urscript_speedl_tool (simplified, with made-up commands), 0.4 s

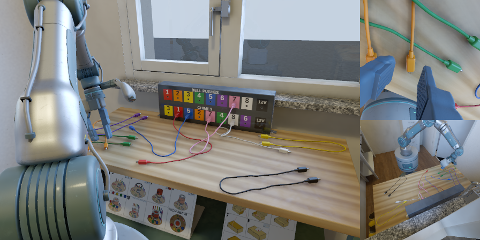R -275 415 818, 24 92 -30, 97 -22 9, 34. Base. Camera 460, -1 40 91, 100 3 0

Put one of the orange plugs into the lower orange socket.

speedl(in_tool([0.013, -0.007, 0.043, -0.01, 0.08, -0.01]), a=5)
rq_move(195)
set_base([0.000, 0.000, 0.000])
